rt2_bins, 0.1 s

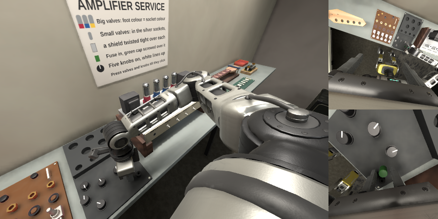R 347 -146 23, 0 1 -100, 88 -47 -1, 37. L 373 155 578, 0 0 -100, 0 -100 0, 110. Base. Head -48 38. Camera 98 -64 497, 53 -59 -61, -74 -67 0

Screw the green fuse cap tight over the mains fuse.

0 128 128 128 128 128 128 254 128 128 128 128 128 128 0 128 128 128 128 128
